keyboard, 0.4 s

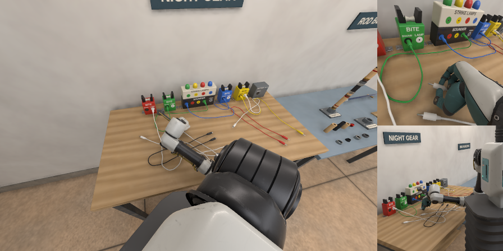R -65 607 494, -33 92 21, 55 2 83, 1, tips 17 35 106, 19 57 108, 7 44 64, -10 41 57, -22 40 52. Base. Head -51 49. Camera 627, 1 76 65, 100 -1 0

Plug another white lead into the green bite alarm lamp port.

> a7 r21 w48 k4 e24 j5 x1 index 1 -1 -1 middle 0 1 -1 ring 0 3 -2 little -1 1 -1
